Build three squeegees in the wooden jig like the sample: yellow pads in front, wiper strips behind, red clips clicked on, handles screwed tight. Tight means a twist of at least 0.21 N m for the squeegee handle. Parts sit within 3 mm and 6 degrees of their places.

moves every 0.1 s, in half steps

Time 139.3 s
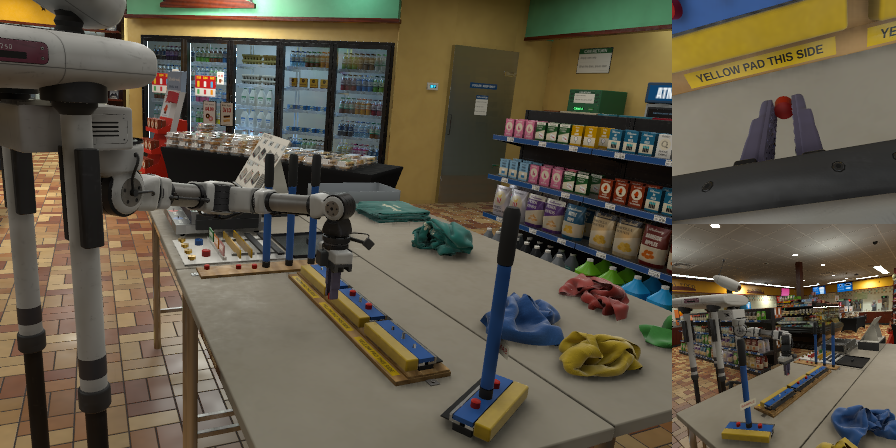C513 R506623570499600500541500409017e423572609

R583500419502490498500
R583500417502490498500
R583500417500490498500
R583502419500490500500
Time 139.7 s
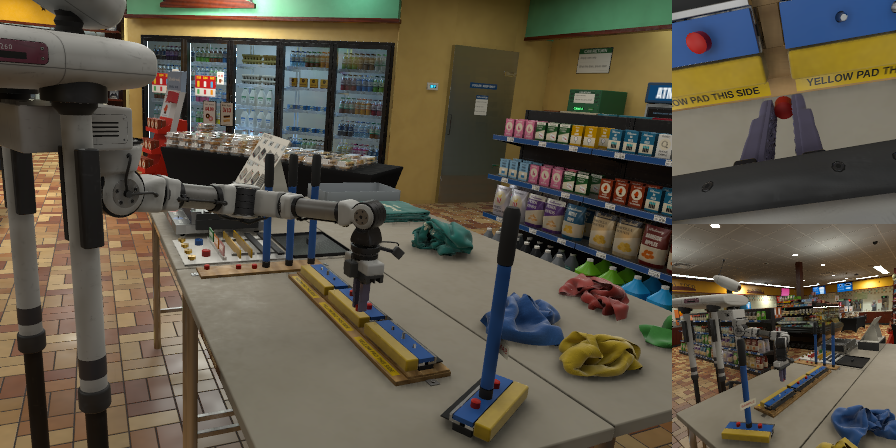C513 R523623553499600500547500412017e442571596

R581504419500490498500
R581502419500492498500
R581502419500492498500
R578500425500492498500
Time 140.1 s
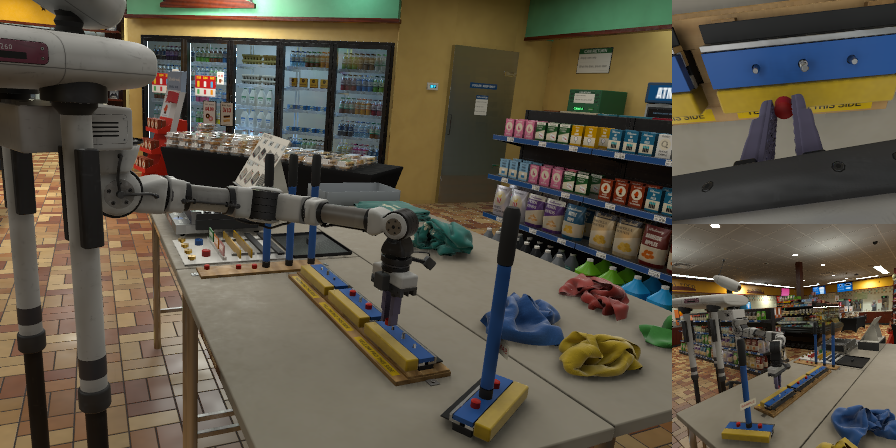C513 R540623536499600500553500415017e458568579

R571502432500492498500
R556500448500494498500
R540500461502496498500
R521500481
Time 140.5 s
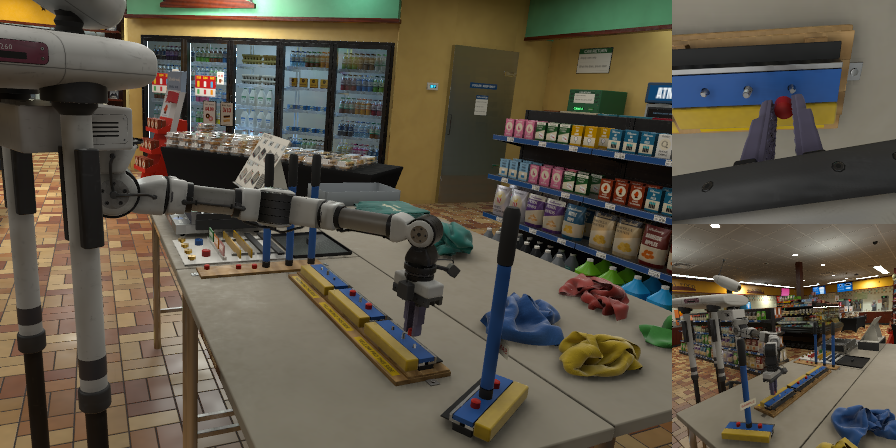C513 R550623526500600500556501417017e467566561

R507500493500498500500
hold
hold
R504514499
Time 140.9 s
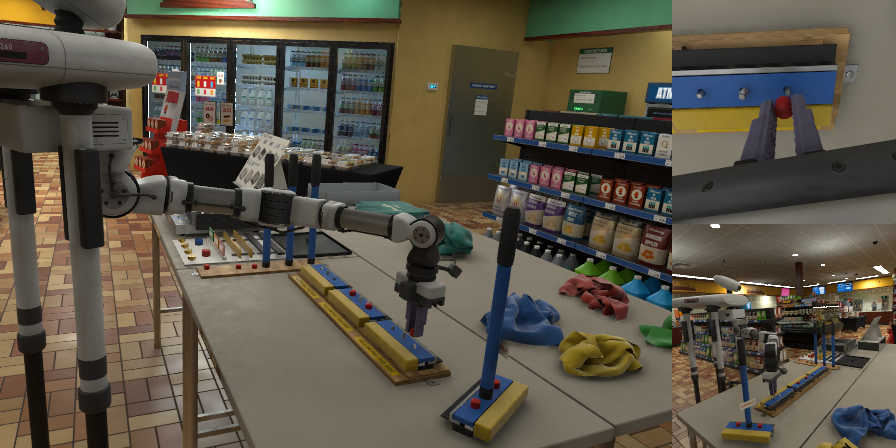C513 R551623526500600500557500418017e467566560

R507528495
R505530495
R502522498
R502516500
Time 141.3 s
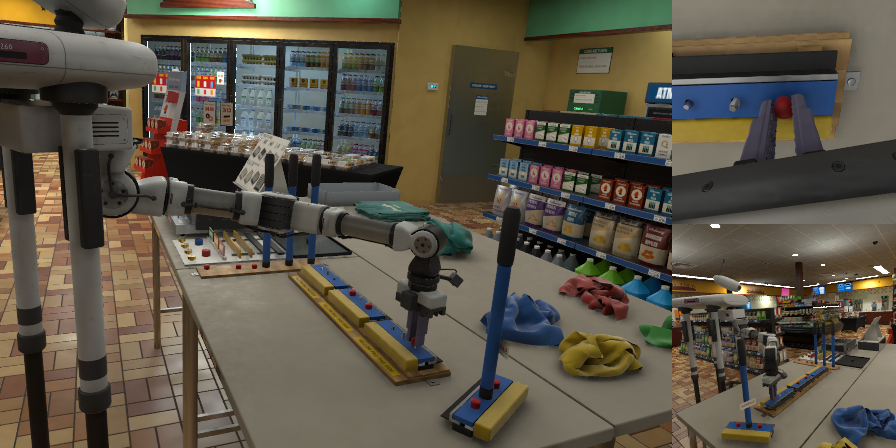C513 R552628525500600500557500418017e468568558

R500516500
R500516500
R500516500
R500522502
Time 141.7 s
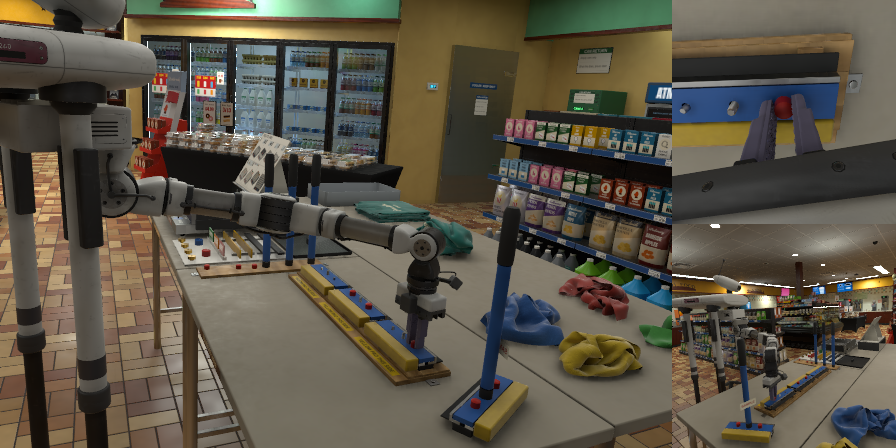C513 R552630525500600500557500418017e468569557

R500528502
hold
hold
R500516500
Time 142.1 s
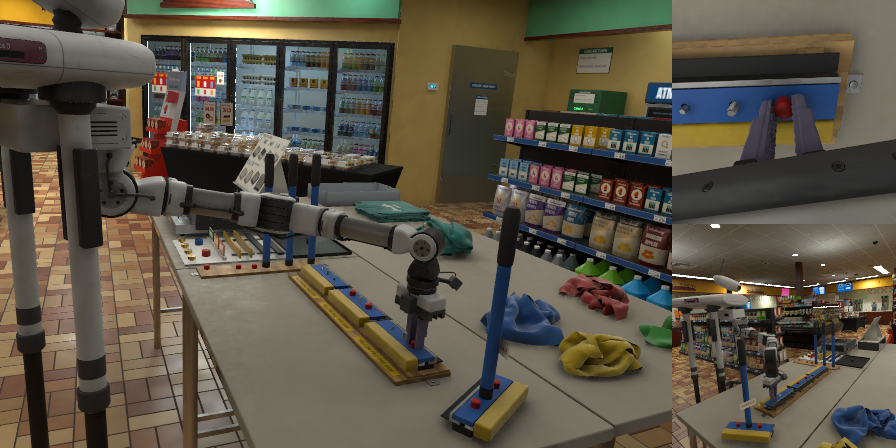C513 R552630525500600500557500418017e468569557

R500506500
R500500500
R500496500
R500494500
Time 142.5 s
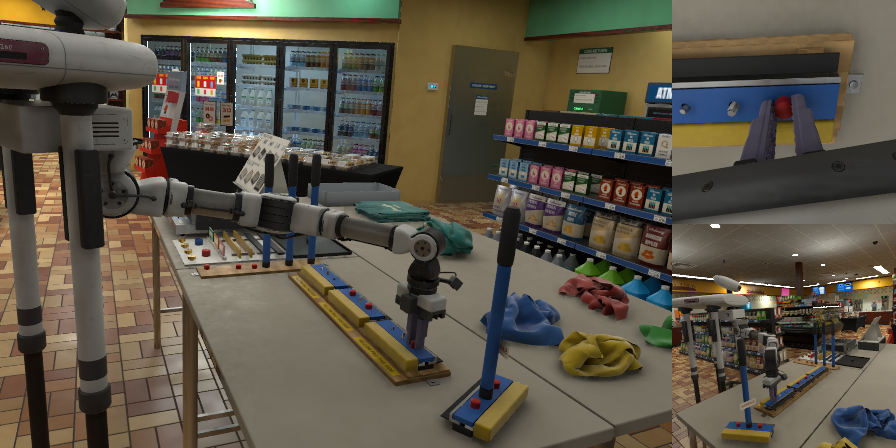C513 R552630525500600500557500418017e468569558

hold
hold
hold
R500502500500500500510
R500504500
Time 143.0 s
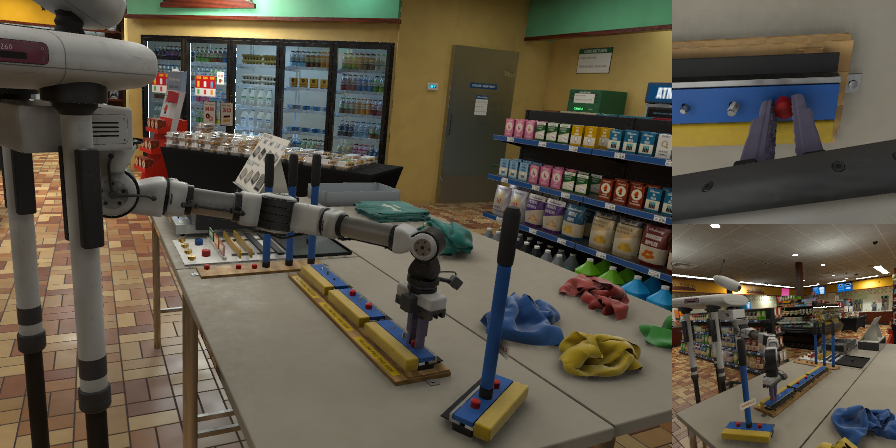C513 R552630525500600499557500418017e468568558

hold
hold
R500502500
R500500500
R500488500
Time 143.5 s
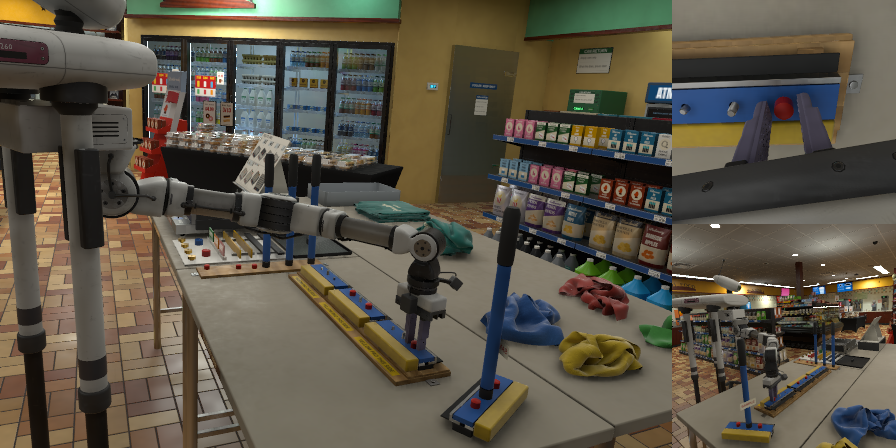C513 R552630525500600500557500418027e468569557

R500472500
R500464500
R500466500
R500478500
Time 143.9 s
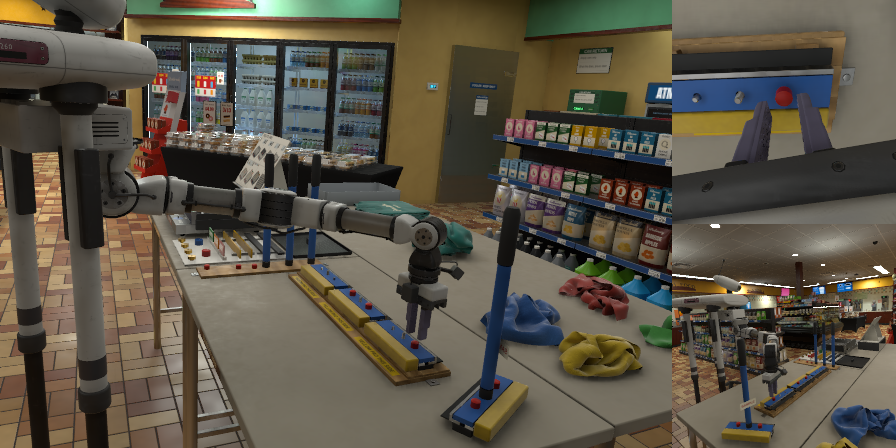C513 R552623525500600500557500418027e468566558

hold
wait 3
B501500500
B508504500
B520511500
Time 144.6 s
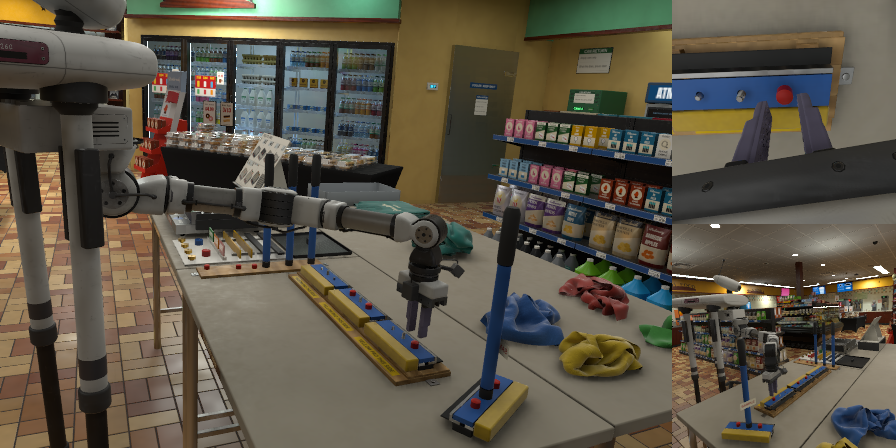C513 R552622526500600500557500418027e468565559

B534519500
R501502506500500500500 B545525500
B552528500
B552528500
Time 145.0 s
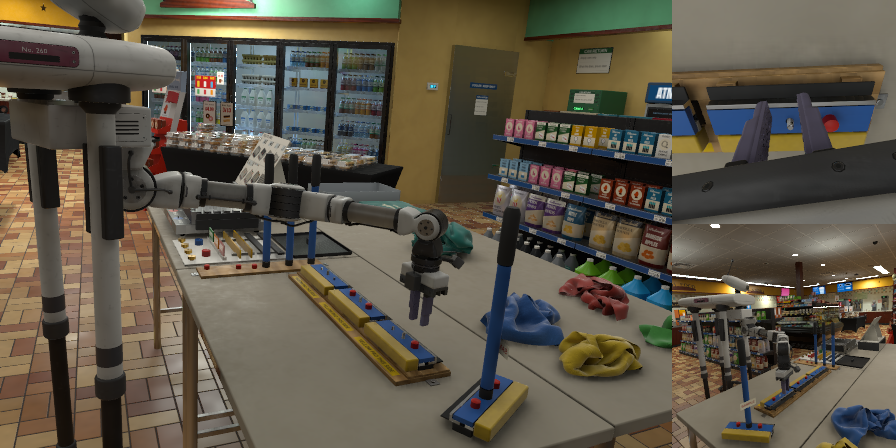C513 R556623545500600500557500418027e473565577

B547525500
B536520500
B523513500
hold
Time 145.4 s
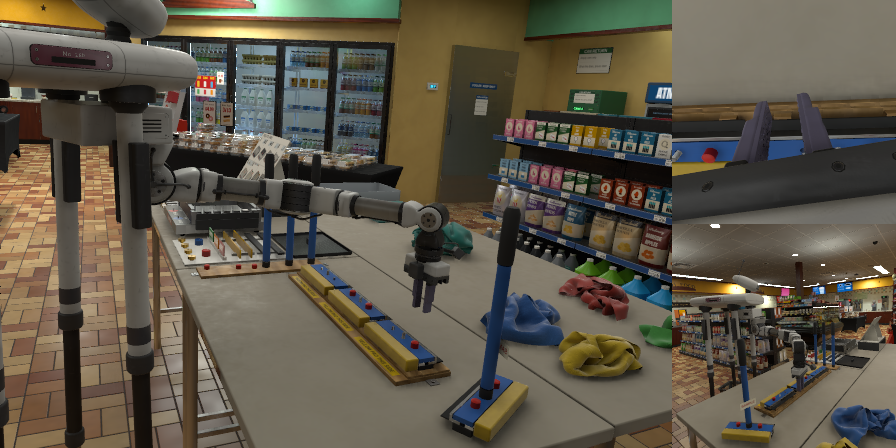C513 R560623562500600500557500418027e477565595

hold
hold
hold
hold
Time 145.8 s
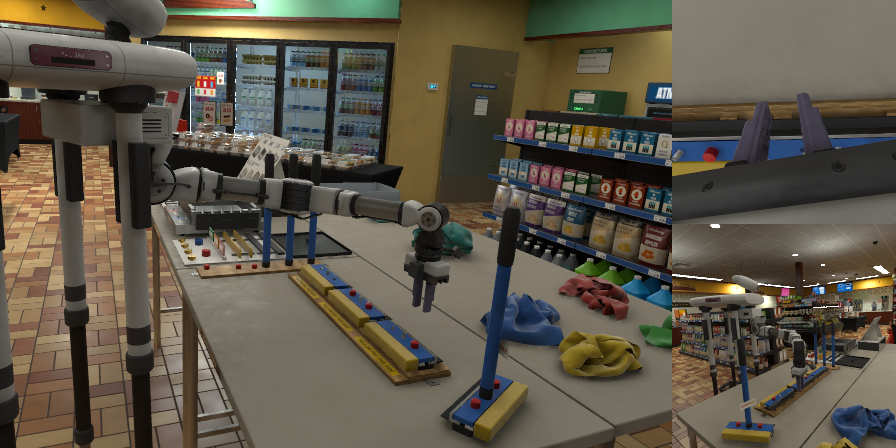C513 R560622562500600500557500418027e477565595

hold
hold
R482500510
R464500523
